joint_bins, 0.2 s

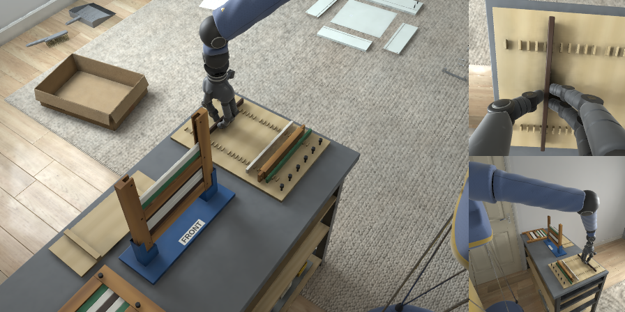R joints 79 23 -125 60 -49 10 -39, 890 -243 36, 0 0 -100, -99 13 0, 6, tips 0 -16 177, 15 13 178, -15 13 178. Torso joints 921. Base. Camera 262 712 1189, 33 -55 -76, -87 -49 -2

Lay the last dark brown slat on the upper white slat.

131 130 129 133 126 127 129 0 128 141 121 128 118 123 128 118 124 128 128 128 128
